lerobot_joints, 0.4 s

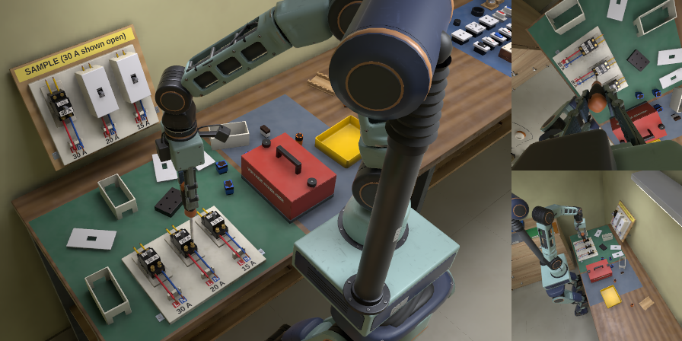R joints -29 11 16 116 -4 53 -27, 320 274 1026, 0 0 -100, 96 -27 0, 32. Torso joints 365. Base. Camera -399 664 1920, 55 -44 -71, -62 -79 1
{"j1.pos": -29.2, "j2.pos": 10.8, "j3.pos": 15.6, "j4.pos": 116.3, "j5.pos": -3.7, "j6.pos": 53.5, "j7.pos": -27.4, "grip.pos": 23, "t1.pos": 365.4, "forward.pos": 0.0, "left.pos": 0.0, "turn_left.pos": 0.0}

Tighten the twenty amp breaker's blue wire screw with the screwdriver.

{"j1.pos": -25.5, "j2.pos": 11.4, "j3.pos": 19.4, "j4.pos": 115.8, "j5.pos": -4.9, "j6.pos": 53.6, "j7.pos": -81.5, "grip.pos": 0, "t1.pos": 364.8, "forward.pos": 0.0, "left.pos": 0.0, "turn_left.pos": 0.0}
